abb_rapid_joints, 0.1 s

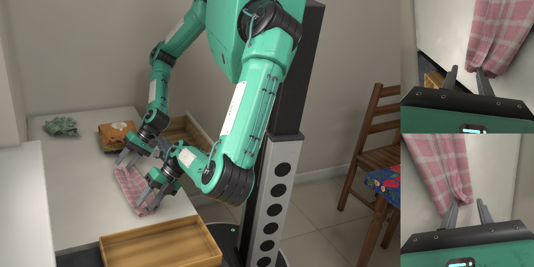R joints 30 32 -90 103 -10 -62 -8, 447 -62 816, 62 17 -77, 74 20 64, 40. L joints 32 40 -99 111 -11 -82 22, 391 183 818, 61 16 -77, -75 -20 -63, 40. Torso joints 837. Base. Camera 491 1159 1633, -23 -84 -49, -97 22 7
T_ROB_R: MoveAbsJ [30.4,31.7,-90.2,103.2,-9.9,-61.7,-8.1], vmax, fine, tool0;
T_ROB_R: g_MoveTo 40.4;
T_ROB_L: MoveAbsJ [31.9,39.8,-98.9,111.1,-11.1,-81.8,22.2], vmax, fine, tool0;
T_ROB_L: g_MoveTo 39.7;
Set_torso [836.9];
Set_base [0.0,0.0,0.0];

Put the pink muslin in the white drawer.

T_ROB_R: MoveAbsJ [30.9,31.7,-90.0,103.5,-9.1,-62.0,-8.6], vmax, fine, tool0;
T_ROB_R: g_MoveTo 44.4;
T_ROB_L: MoveAbsJ [32.4,39.9,-98.6,111.5,-9.9,-81.9,21.5], vmax, fine, tool0;
T_ROB_L: g_MoveTo 43.7;
